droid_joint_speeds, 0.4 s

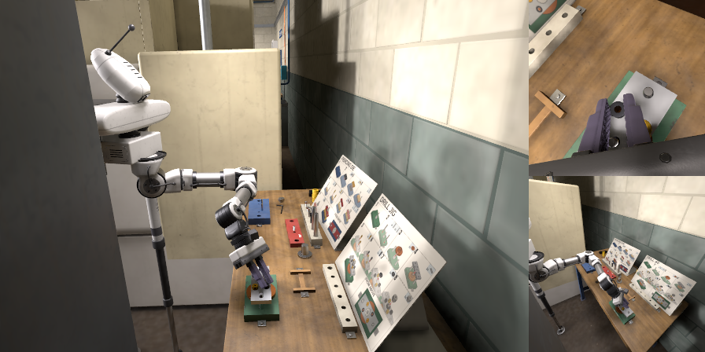R joints -32 86 90 117 129 71 -64, 761 -257 86, 59 -29 -76, -44 -90 0, 17. Torso joints 631. Camera 1011 -1083 699, -27 91 -32, 96 28 -3

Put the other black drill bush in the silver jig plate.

[0.00, -0.01, 0.01, 0.00, 0.01, 0.00, 0.00, 1.00, 0.000]
